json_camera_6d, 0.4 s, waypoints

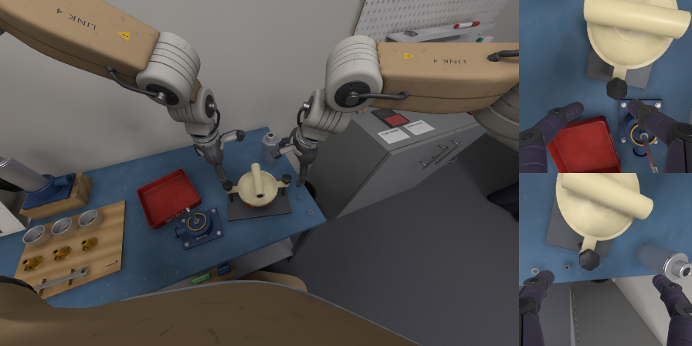R 90 -28 531, -12 34 93, -38 -89 27, 110, tips 0 -65 149, 0 61 150. L -113 -6 528, 4 50 86, 36 80 -48, 47, tips 0 32 146, 0 -32 146. Base. Head 7 53. Camera 604, 0 -60 -80
{"right": {"position": [0.090, -0.028, 0.531], "rotation": [-0.919, 0.319, -0.233, -0.376, -0.886, 0.271], "gripper": 0.110, "thumb": [0.000, -0.065, 0.149], "index": [0.000, 0.061, 0.150]}, "left": {"position": [-0.113, -0.006, 0.528], "rotation": [0.932, -0.332, 0.147, 0.361, 0.798, -0.483], "gripper": 0.047, "thumb": [0.000, 0.032, 0.146], "index": [0.000, -0.032, 0.146]}, "base": [0.000, 0.000, 0.000], "head": [0.122, 0.927]}

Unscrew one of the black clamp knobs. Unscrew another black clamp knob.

{"right": {"position": [0.090, -0.026, 0.534], "rotation": [-0.919, 0.316, -0.237, -0.381, -0.867, 0.320], "gripper": 0.110, "thumb": [0.000, -0.062, 0.146], "index": [0.000, 0.063, 0.147]}, "left": {"position": [-0.128, -0.028, 0.520], "rotation": [0.919, -0.393, -0.008, 0.371, 0.873, -0.318], "gripper": 0.047, "thumb": [0.000, 0.032, 0.146], "index": [0.000, -0.032, 0.147]}, "base": [0.000, 0.000, 0.000], "head": [0.122, 0.927]}
